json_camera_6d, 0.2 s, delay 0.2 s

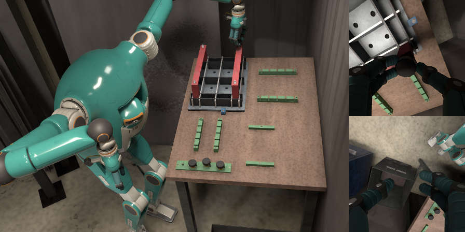R -179 208 1279, 14 71 69, -22 -66 72, 39, tips 0 -29 146, 12 27 147, -12 27 147. L 314 -364 1884, 14 70 70, 66 -59 46, 25, tips 0 21 145, 12 -20 146, -12 -20 146. Base. Camera 1267, -14 -71 -69
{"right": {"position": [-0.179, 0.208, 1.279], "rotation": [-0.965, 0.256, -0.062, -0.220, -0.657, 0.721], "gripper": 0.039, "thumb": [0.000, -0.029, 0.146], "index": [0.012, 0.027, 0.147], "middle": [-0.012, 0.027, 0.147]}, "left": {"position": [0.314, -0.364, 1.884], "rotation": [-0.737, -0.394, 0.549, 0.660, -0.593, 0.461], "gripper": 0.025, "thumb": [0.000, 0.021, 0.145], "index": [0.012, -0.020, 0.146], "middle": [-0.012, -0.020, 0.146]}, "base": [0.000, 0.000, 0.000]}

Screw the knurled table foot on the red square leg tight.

{"right": {"position": [-0.179, 0.209, 1.279], "rotation": [-0.965, 0.256, -0.062, -0.220, -0.658, 0.720], "gripper": 0.039, "thumb": [0.000, -0.029, 0.146], "index": [0.012, 0.028, 0.147], "middle": [-0.012, 0.028, 0.147]}, "left": {"position": [0.314, -0.363, 1.883], "rotation": [0.067, -0.709, 0.702, 0.987, -0.057, -0.151], "gripper": 0.009, "thumb": [0.000, 0.004, 0.139], "index": [0.012, -0.008, 0.142], "middle": [-0.012, -0.007, 0.142]}, "base": [0.000, 0.000, 0.000]}
